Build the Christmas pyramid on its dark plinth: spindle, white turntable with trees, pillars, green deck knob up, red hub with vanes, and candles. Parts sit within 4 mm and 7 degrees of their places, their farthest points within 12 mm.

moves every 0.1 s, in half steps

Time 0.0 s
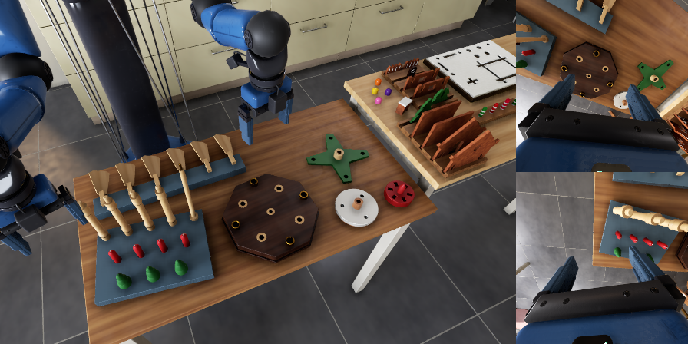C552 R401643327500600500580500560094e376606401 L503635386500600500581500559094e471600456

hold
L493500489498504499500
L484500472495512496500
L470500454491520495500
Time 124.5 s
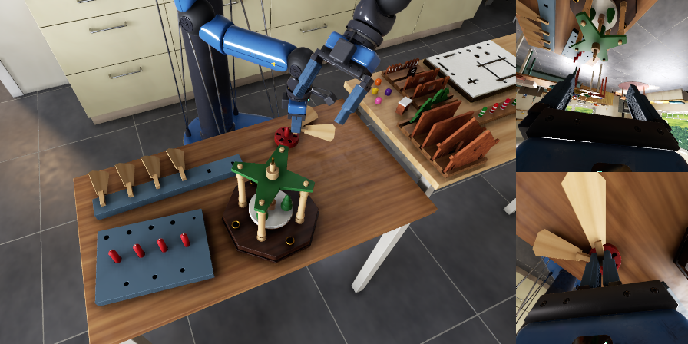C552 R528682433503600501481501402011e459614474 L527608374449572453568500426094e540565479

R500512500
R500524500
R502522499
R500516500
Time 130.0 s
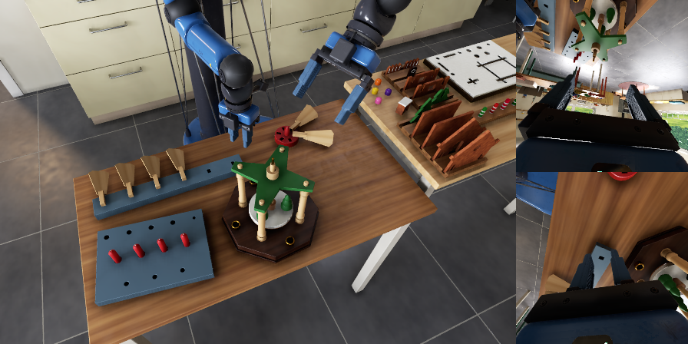C552 R484672411500600500587500451033e448614482 L527608374449572453568500426094e540565479

R407510456500438500500
R406510454498438501500
R406510454498438501500
R408510457498438501500
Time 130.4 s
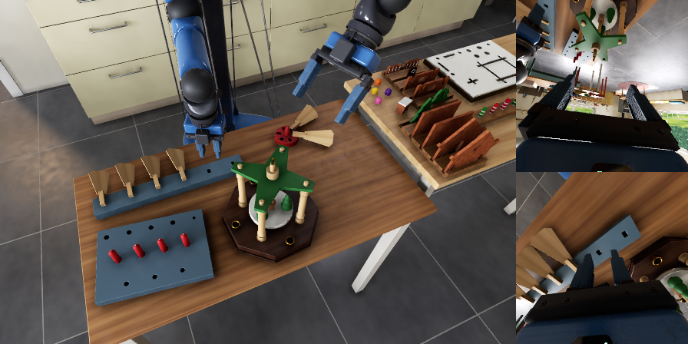C552 R463675402501600501600499496033e450615480 L527608374449572453568500426094e540565479

R418508462498444501500
R431506469500452503500
R451506476500464503500
R467504483498476501500
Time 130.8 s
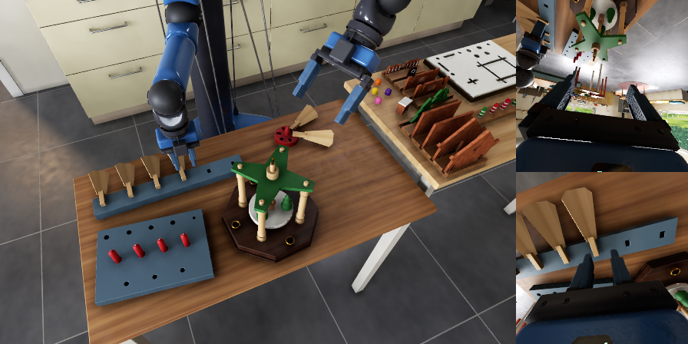C552 R448676395500600501595500532033e450614474 L527608374449572453568500426094e540565479

R484500493
hold
hold
R500500500
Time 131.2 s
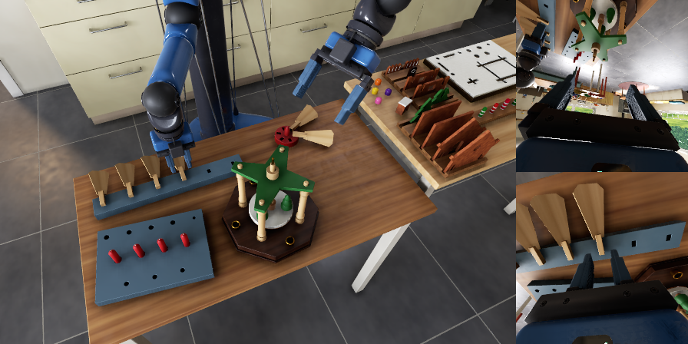C552 R446676394500600500593500536033e450614474 L527608374449572453568500426094e540565479

R499502498
R500514497
R499530496
R497538497
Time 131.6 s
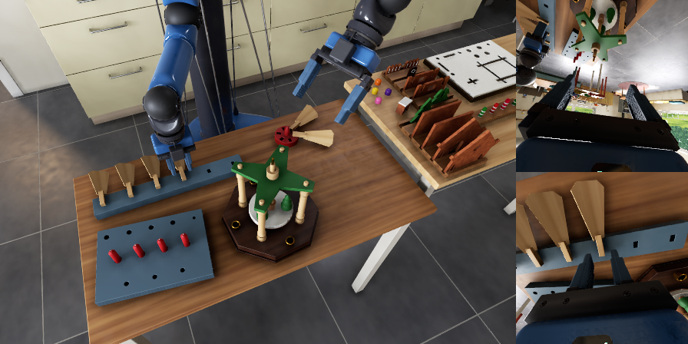C552 R446680393500600500593500536033e450614473 L527608374449572453568500426094e540565479

R499538498
R500534500
R500526500
R500514500
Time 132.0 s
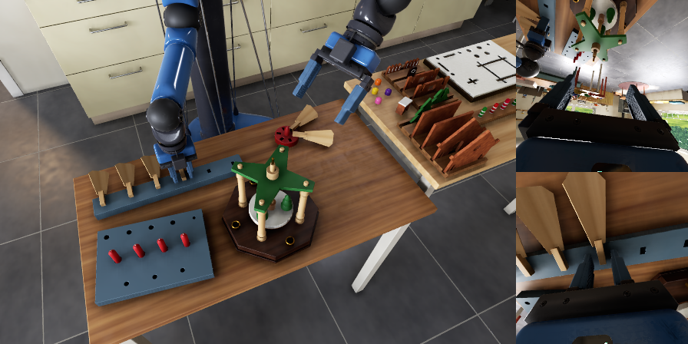C552 R446687393500600500593500536033e450614471 L527608374449572453568500426094e540565479

hold
hold
R500498503500498500467
hold
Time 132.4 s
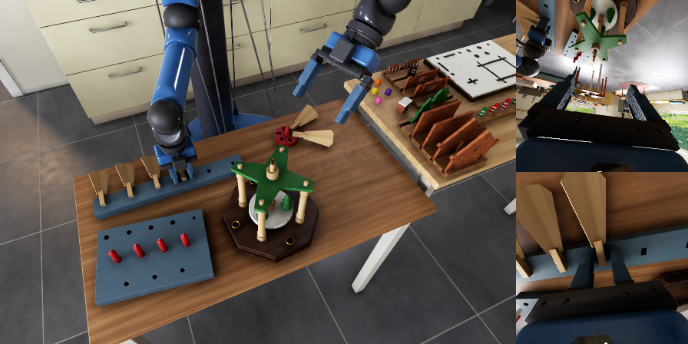C552 R446688393500600500593500537033e450614472 L527608374449572453568500426094e540565479

hold
hold
hold
hold
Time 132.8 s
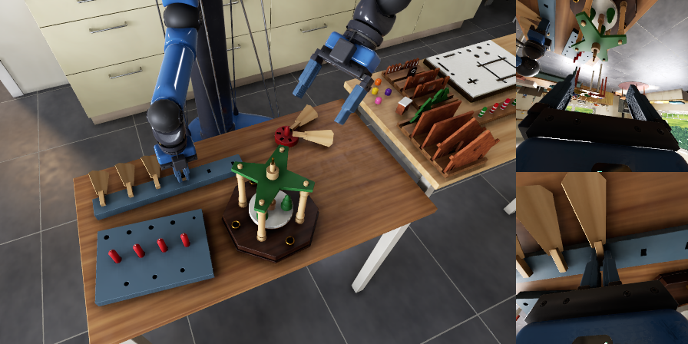C552 R446688393500600500593500537011e450614472 L527608374449572453568500426094e540565479

R500498500
R500492500
R500482500
R500472500
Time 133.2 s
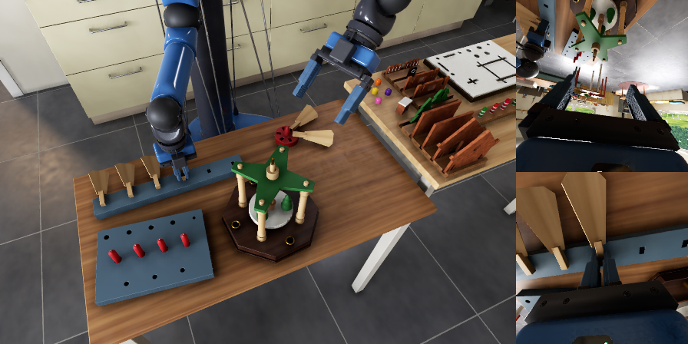C552 R446685393500600500593500537011e450614472 L527608374449572453568500426094e540565479

R500462500
R507454505
R516452513500502500500
R532458525
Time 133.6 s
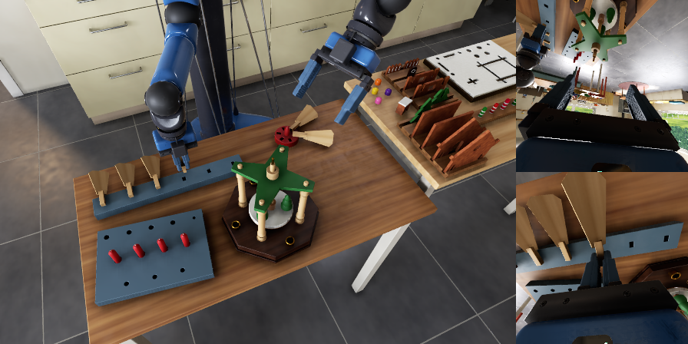C552 R448675395500600500593501536011e450614474 L527608373449572453568500426094e540565479

R550466536
R564472550503502500500
R574474558
R579482561500502500500
